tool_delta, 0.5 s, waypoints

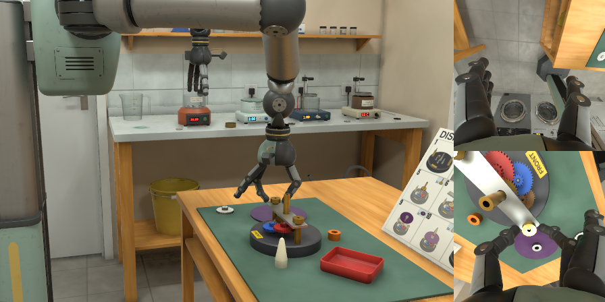R 123 369 1131, -1 100 0, -95 0 31, 31, tips 0 -26 145, 23 92 138, 0 23 146, -23 92 138. L -91 154 1671, 0 100 0, 28 0 -96, 126, tips 0 76 145, 23 -74 147, 0 -74 147, -23 -74 147. Base. Camera 1320, 0 22 98, 100 -1 0

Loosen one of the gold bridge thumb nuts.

R499500500500500626501t500500500i500511492m500500500r500511492 L500500500500500500500 B500500500
